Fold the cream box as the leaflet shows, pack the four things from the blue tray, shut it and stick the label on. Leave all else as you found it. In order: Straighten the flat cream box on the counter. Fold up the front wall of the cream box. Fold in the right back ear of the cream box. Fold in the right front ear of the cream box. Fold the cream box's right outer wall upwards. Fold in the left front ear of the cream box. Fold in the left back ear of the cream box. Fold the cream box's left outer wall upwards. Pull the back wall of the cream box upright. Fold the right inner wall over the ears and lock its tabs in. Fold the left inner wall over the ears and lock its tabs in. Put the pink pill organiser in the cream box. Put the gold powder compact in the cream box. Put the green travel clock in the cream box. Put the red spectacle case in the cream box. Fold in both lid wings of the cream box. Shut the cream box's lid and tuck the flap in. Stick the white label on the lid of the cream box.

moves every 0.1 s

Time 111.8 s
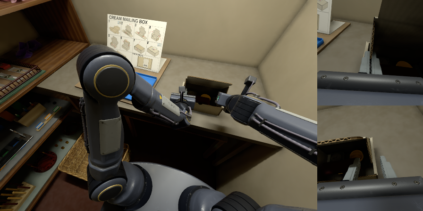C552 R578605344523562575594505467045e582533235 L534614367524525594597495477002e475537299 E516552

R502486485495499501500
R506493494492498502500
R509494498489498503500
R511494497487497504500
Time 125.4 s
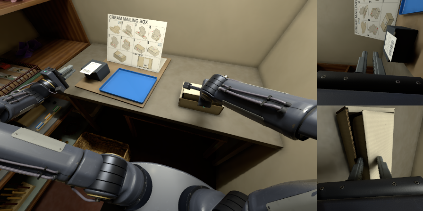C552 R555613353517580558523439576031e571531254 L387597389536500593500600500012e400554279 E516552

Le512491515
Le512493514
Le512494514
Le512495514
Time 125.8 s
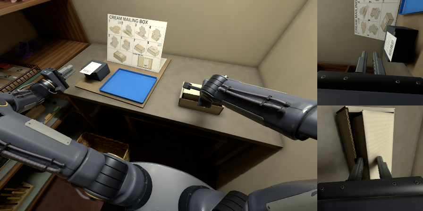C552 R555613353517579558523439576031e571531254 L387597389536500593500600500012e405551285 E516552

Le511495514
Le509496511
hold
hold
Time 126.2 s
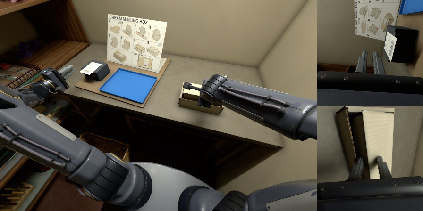C552 R555613353517580558523439576031e571531254 L387597389536500593500600500012e409550289 E516552

hold
R501501499489500503500 L502511503500500500510
R501502499477500506500 L503523508
R500505498471500508500 L503529511500499500500
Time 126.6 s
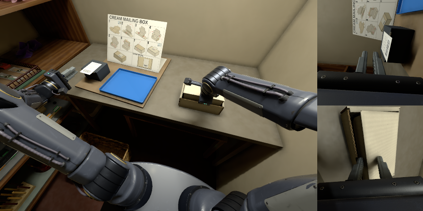C552 R555613353514589544525454585031e572533259 L387602391536500593500600500012e406552292 E516552

R499507496470500509500 L503526509
R499509496473500509500 L504523509
R499510497478499508503 L504518510
R499511498485499505500 L505510512
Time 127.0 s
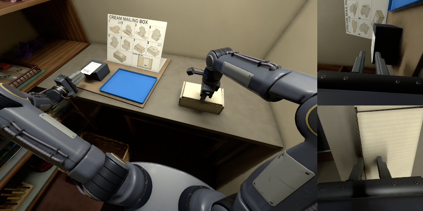C552 R555616352502600507528493596030e571538274 L388612396535500594500600500022e402558296 E516552

R500511498491500503500 L506504514
R500507498 L506500515
L506499514
R500503499499500500500 L505499508
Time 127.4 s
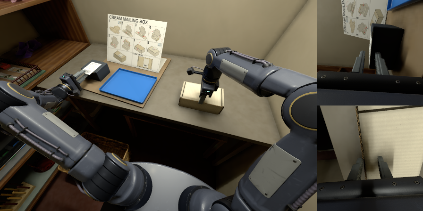C552 R555619352499600500528501596034e571540278 L390614403535500594500600500022e402561300 E516552

L502498502500499500500
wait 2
L501499499
hold
L501499499500500500478
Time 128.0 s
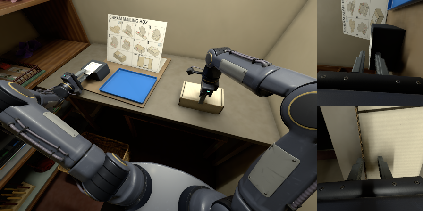C552 R555619352500600499528501596033e571540279 L391614404535500594500600500022e402561300 E516552

hold
hold
hold
hold
hold
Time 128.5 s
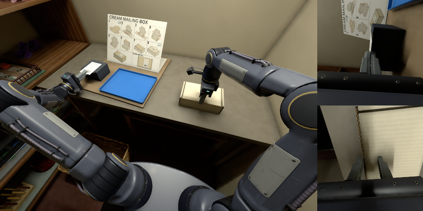C552 R555619352500600499528501596033e571540279 L391614404535500594500600500000e402561300 E516552

R500495499 L500493498
R501482499 L500481497
R503473500 L506473494500500500500
R508474501 L516476491
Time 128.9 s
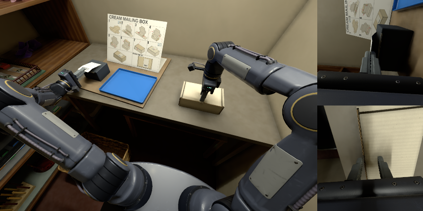C552 R555613352500600499528501596034e571540277 L392608402535500594500600500000e405557297 E516552

R516480505 L531482490
R523486509501500500500 L546488488499500500500
R527489512 L556490486499499501500
R529491512 L558492485499499501500
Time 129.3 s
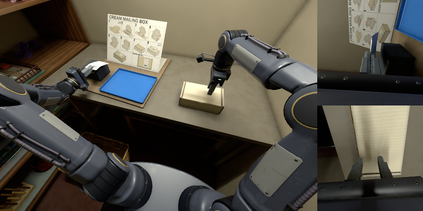C552 R564606356499600499528501596034e573541279 L410602398534501594500600499000e414546291 E516552

R528492512 L559494485499500500500
R528492512 L559495485498500500500
R528492511501500499500 L558495485
R529492511 L559496485499499501500
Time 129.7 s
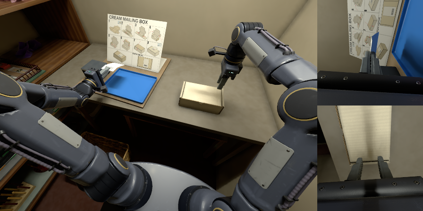C552 R576602362500600500528500596034e576544284 L435600392533503594500600497000e423539284 E516552

R522493509 L559498486499499501500
R511497504 L558499486
L559499485499500500500
L558499485498499500500
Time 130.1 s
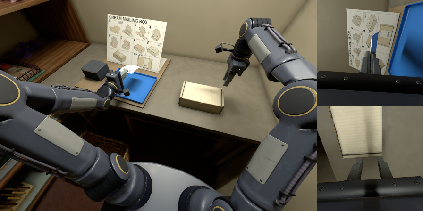C552 R582601365500600500528500596034e577547287 L461599386532505595499600495000e427536282 E516552

L558500486
L558501486499499501500
L558501485499499501500e502507528
L558501484
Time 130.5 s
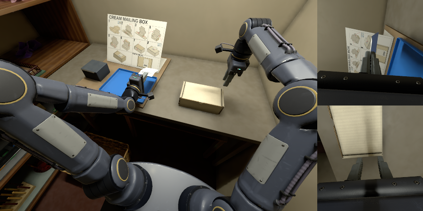C552 R582601365500600500528500596034e577547286 L487600380531508595498600493000e428538290 E516552

L556501483499499500500
L557501480498499500500
L556501478
L555501478499499501500e537511538
